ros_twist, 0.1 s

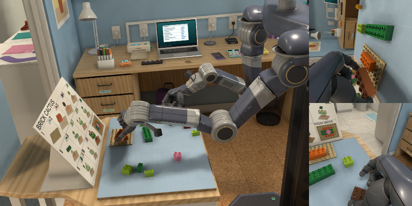R 469 -91 904, 39 43 -82, 75 -67 0, 36, tips 15 12 125, 15 82 125, 6 44 74, -10 40 66, -22 39 60. L 674 71 908, 64 -16 -75, 26 97 1, 38, tips 15 -11 124, 15 -84 125, 7 -44 64, -10 -41 57, -22 -41 52. Base. Camera 518 1197 1606, 1 -89 -45, -100 3 -8

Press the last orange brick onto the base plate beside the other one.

right_twist: {linear: {x: 0.000, y: 0.000, z: 0.000}, angular: {x: 0.00, y: 0.00, z: 0.00}}
right_gripper: {position: 0.036}
right_thumb: {thumb_x: 0.000, thumb_y: 0.000, thumb_z: 0.000}
right_index: {index_x: 0.000, index_y: 0.000, index_z: 0.000}
right_middle: {middle_x: 0.000, middle_y: 0.000, middle_z: 0.000}
right_ring: {ring_x: 0.000, ring_y: 0.000, ring_z: 0.000}
right_little: {little_x: 0.000, little_y: 0.000, little_z: 0.000}
left_twist: {linear: {x: 0.078, y: -0.200, z: 0.005}, angular: {x: 0.00, y: 0.03, z: 0.64}}
left_gripper: {position: 0.024}
left_thumb: {thumb_x: 0.000, thumb_y: 0.000, thumb_z: 0.000}
left_index: {index_x: 0.000, index_y: 0.000, index_z: 0.000}
left_middle: {middle_x: 0.000, middle_y: 0.000, middle_z: 0.000}
left_ring: {ring_x: 0.000, ring_y: 0.000, ring_z: 0.000}
left_little: {little_x: 0.000, little_y: 0.000, little_z: 0.000}
cmd_vel: {linear: {x: 0.000, y: 0.000}, angular: {z: 0.00}}
